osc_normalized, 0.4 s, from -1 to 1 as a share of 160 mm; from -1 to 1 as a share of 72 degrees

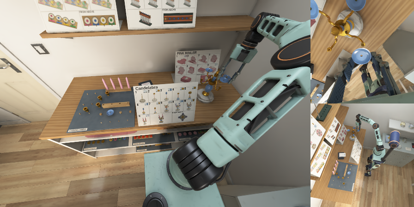R 460 -371 291, -11 14 -98, -63 -77 -4, 54. Base. Head -7 53. Camera -6 126 715, 60 -7 -80, -11 -99 0

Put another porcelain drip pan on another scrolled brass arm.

[0.045, -0.117, 0.007, 0.000, 0.009, -0.027, 0.36, 0.000, 0.000, 0.000, 0.000, 0.000]
